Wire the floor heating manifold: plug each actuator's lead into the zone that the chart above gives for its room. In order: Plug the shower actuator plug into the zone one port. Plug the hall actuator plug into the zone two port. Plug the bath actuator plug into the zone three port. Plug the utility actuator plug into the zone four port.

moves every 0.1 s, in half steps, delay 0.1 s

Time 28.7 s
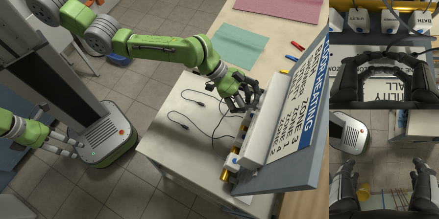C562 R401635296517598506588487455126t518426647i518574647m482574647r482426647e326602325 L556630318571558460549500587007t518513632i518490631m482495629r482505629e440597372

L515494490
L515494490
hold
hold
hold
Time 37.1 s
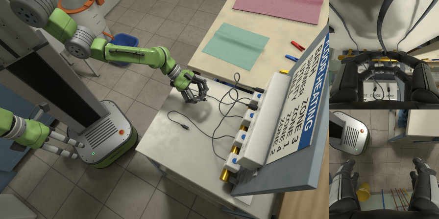C562 R401635296517598506588487455126t518426647i518574647m482574647r482426647e326602325 L524665349570558458552500586007t519513632i518489632m482495629r482506629e406618391

L500398469
L501400459
L501406451500498500500
L506414439
L511422428
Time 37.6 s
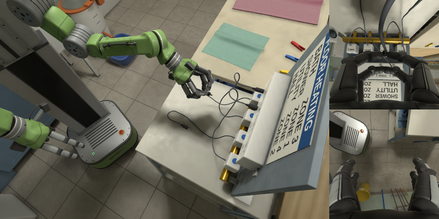C562 R401635295517598506588487455126t518426647i518574647m482574647r482426647e326602325 L525639338570558459550500586007t519513632i518490632m482495629r482506629e407615388

L518436420500500500500
L528450412
L536470414500498500500
L542488422
L544500437
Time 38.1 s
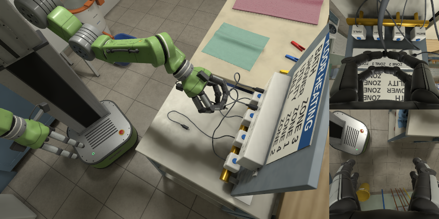C562 R401635295517598506588487455126t518426647i518574647m482574647r482426647e326602325 L533626315571558460549500587007t519513632i518490632m482495629r482506629e421608377

L542508453
L536510468
L529510479501498498500
L517508490
Lt499486490i501520486
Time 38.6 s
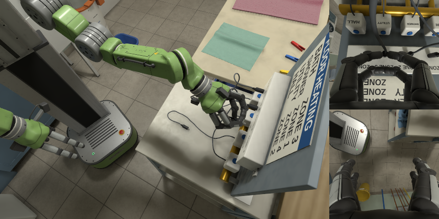C562 R401635295517598506588487455126t518426647i518574647m482574647r482426647e326602325 L544629304571558461548500587007t519513632i518490632m482495629r482506629e432600368

Li501520486
Li501520486
Li501520486
Li501520486
Li501520486
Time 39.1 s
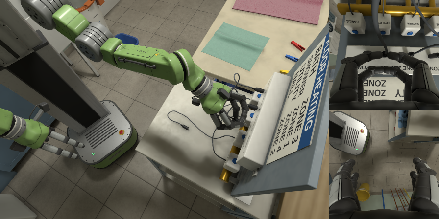C562 R401635295517598506588487455126t518426647i518574647m482574647r482426647e326602325 L544629305571558461548500588007t518513632i518489632m482495629r482506629e433600368

Li501520486
L498498501i501520486
Li501520486
Li501520486
Li501520486
L498498499i501520486
L503500497500502500500i501520486
L507502496i501520486
L510500494i501520486
L508498494498500499500i501520486
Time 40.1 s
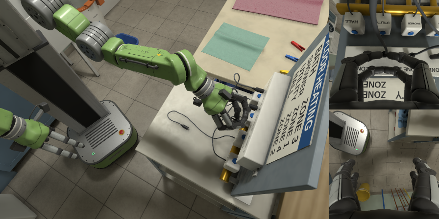C562 R401635295517598506588487455126t518426647i518574647m482574647r482426647e326602325 L545630304571558460549500587007t518513632i518489632m482495629r482506629e434599368

L507496491i501520486
L506496493i501520486
Li501520486
L503494497500500500500i501520486
Li501520486
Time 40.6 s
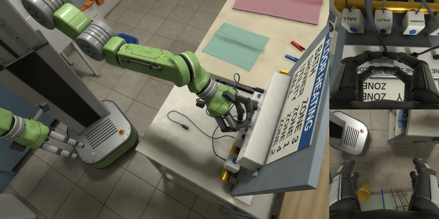C562 R401635296517598506588487455126t518426647i518574647m482574647r482426647e326602325 L547630303571558460549500587007t518513632i518489632m482495629r482506629e436598366

Li501520487
Li501520486
Li501520486
Li501520486
L505496495i501520486
L510496492i501520486
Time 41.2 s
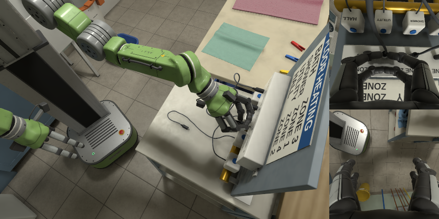C562 R401635296517598506588487455126t518426647i518574647m482574647r482426647e326602325 L547630303571558460549500587007t518513631i518489632m482495629r482506629e436597366

L515496492i501520487
L519494491i501520487
Lt500487492i501521487
L510496494
hold
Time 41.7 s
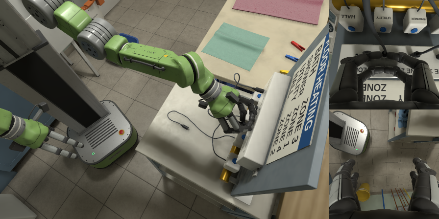C562 R400635296517598506588487455126t518426647i518574647m482574647r482426647e326602325 L549630302570559460549500587008t518512630i518488631m482495629r482506629e439595365

hold
L501496498
L494496500
L493496502
hold
hold
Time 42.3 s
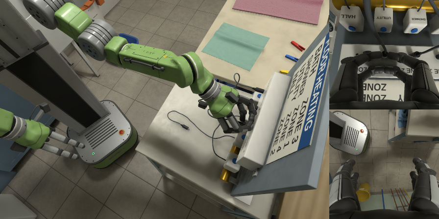C562 R401635295517598506588487455126t518426647i518574647m482574647r482426647e326602325 L549630302571558460549500587007t518513631i518489632m482495629r482506629e437596366

hold
hold
L496496499t500493495i500511493m500508495r500492495
Lt500500499i500501500m500501500r500499500
L498496499t500501500i500499500m500499500r500501500
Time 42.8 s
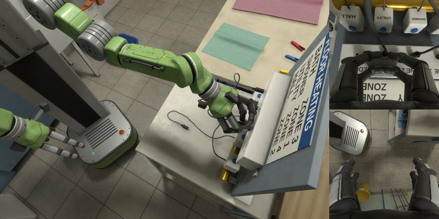C562 R401635295517598506588487455126t518426647i518574647m482574647r482426647e326602325 L549630302571558460549500587007t518513631i518489632m482495629r482506629e437597366

Lt500502500i500498500m500499500r500501500
Lt500503500i500497500m500498499r500502499
Lt500505500i500495500m500493500r500506500
Lt501507500i500491499m500488500r500511501
Lt501504499i500493499m500489501r500510501
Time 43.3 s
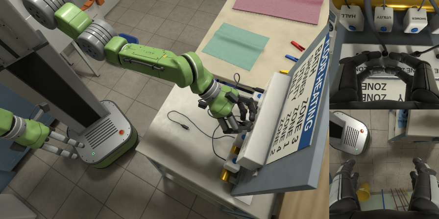C562 R401635295517598506588487455126t518426647i518574647m482574647r482426647e326602325 L549630302571558460549500587016t518518631i518485632m482490630r482511629e437596366

L496498501r500507501
hold
hold
L496496501
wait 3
L491490504
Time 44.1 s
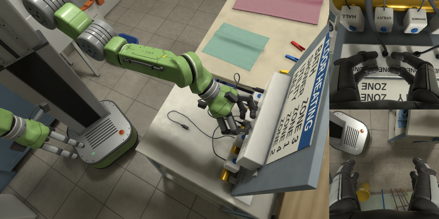C562 R401635295517598506588487455126t518426647i518574647m482574647r482426647e326602325 L549630302571558460549500587025t519521630i518480631m482481630r482519630e437597366

L481480509500502500500
L469474514
L459472520501502502500
L443476526503504503500
L431486533501504502500
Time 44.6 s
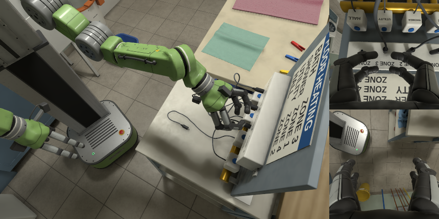C562 R401635295517598506588487455126t518426647i518574647m482574647r482426647e326602325 L543625305570559459550500586025t519521630i518480631m482481630r482519630e432600368

L419502538501504502500
L412518540501504502500
L413538538501504502500
L420556536503504503500
L431570531503504503500
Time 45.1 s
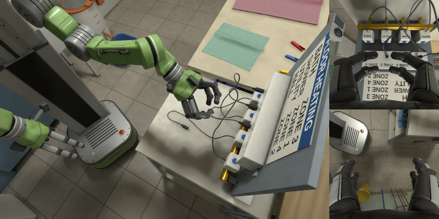C562 R401635296517598506588487455126t518426647i518574647m482574647r482426647e326602325 L521628315567561458553500585025t519521630i518480631m482481630r482519630e414609379

L443580526501504502500
L455588521501504502500
L465590515
L476582510501502502500
L486570506
